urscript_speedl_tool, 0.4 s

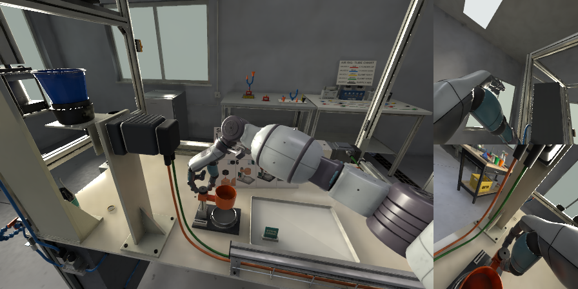R -52 445 521, -2 100 -1, -100 -2 -4, 14, tips 15 33 154, 28 80 155, 9 55 87. L -583 -168 168, -10 25 96, 67 73 -12, 119, tips 21 14 152, 30 -130 154, 6 -130 154. Base. Head 10 27. Camera 600, 0 45 89, 100 0 0

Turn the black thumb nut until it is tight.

speedl(in_tool([0.000, 0.000, 0.000, 0.00, 0.00, 0.00]), a=5) # right
rq_move(210) # right
set_thumb([-0.006, -0.041, 0.007]) # right
set_index([-0.008, 0.037, 0.006]) # right
set_middle([0.000, 0.000, 0.000]) # right
speedl(in_tool([0.000, 0.000, 0.000, 0.00, 0.00, 0.00]), a=5) # left
rq_move(0) # left
set_thumb([0.000, 0.000, 0.000]) # left
set_index([0.000, 0.000, 0.000]) # left
set_middle([0.000, 0.000, 0.000]) # left
set_base([0.000, 0.000, 0.000])
set_head([0.00, 0.00])
